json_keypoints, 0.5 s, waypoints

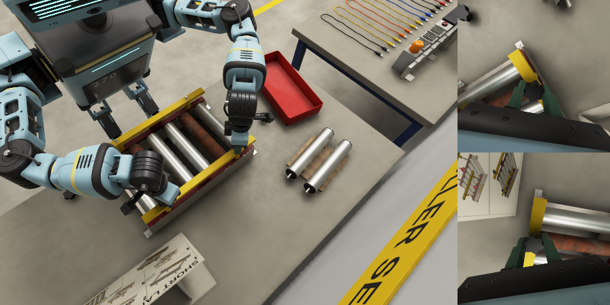R 614 -151 952, 0 0 -100, -93 -37 0, 33. L 617 137 954, 0 0 -100, 72 -69 0, 33. Base. Camera 920 -201 1716, -35 34 -87, 66 75 3
{"right": {"points": [613.9, -151.6, 1072.0, 638.4, -141.0, 952.0, 588.9, -161.0, 952.0]}, "left": {"points": [617.0, 137.3, 1073.6, 636.4, 118.7, 953.7, 597.9, 155.7, 953.6]}, "base": [0.0, 0.0, 0.000]}

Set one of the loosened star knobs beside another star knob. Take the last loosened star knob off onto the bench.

{"right": {"points": [614.0, -151.4, 1076.2, 621.3, -131.3, 956.1, 607.0, -172.2, 956.2]}, "left": {"points": [615.3, 135.7, 1076.7, 637.4, 140.6, 956.9, 594.7, 132.8, 956.6]}}
